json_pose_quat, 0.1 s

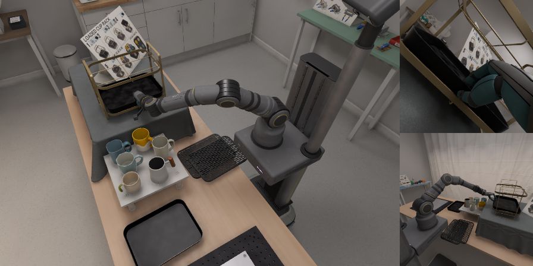R 525 -417 289, 3 -52 -85, 7 -85 52, 0, tips 13 35 103, 18 47 106, 2 46 106. Base. Camera 699 547 1095, -31 -59 -74, -88 48 -1
{"arm": {"position": [0.525, -0.417, 0.289], "rotation": [0.270, 0.962, 0.036, 0.006], "gripper": 0.000, "thumb": [0.013, 0.035, 0.103], "index": [0.018, 0.047, 0.106], "middle": [0.002, 0.046, 0.106]}, "base": [0.000, 0.000, 0.000]}

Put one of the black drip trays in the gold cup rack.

{"arm": {"position": [0.525, -0.417, 0.288], "gripper": 0.006, "thumb": [0.013, 0.028, 0.103], "index": [0.018, 0.051, 0.105], "middle": [0.003, 0.051, 0.105]}, "base": [0.000, 0.000, 0.001]}
